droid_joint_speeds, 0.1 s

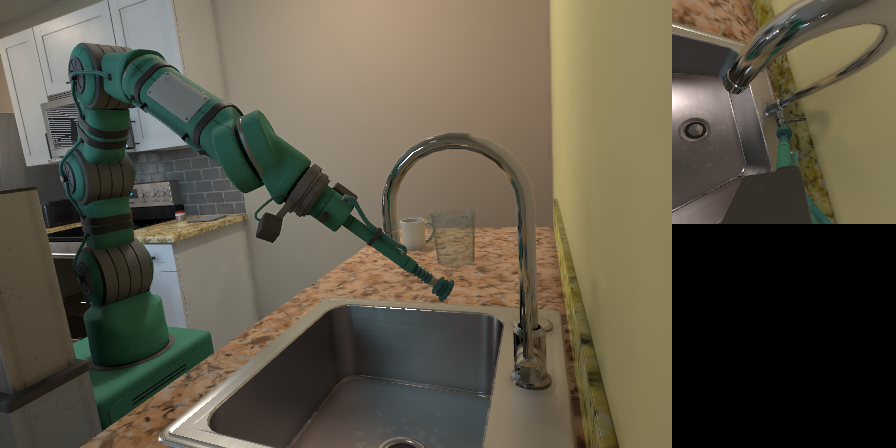R joints 105 4 22 94 48 36 -157, 18 -683 1071, 27 -70 -66, -11 -71 70, 40. Torso joints 517. Camera -515 -796 1269, 88 43 -18, 42 -90 -11

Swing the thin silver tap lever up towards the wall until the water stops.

[0.16, -0.22, -0.05, 0.15, -0.16, 0.22, -0.02, 0.00, 0.000]
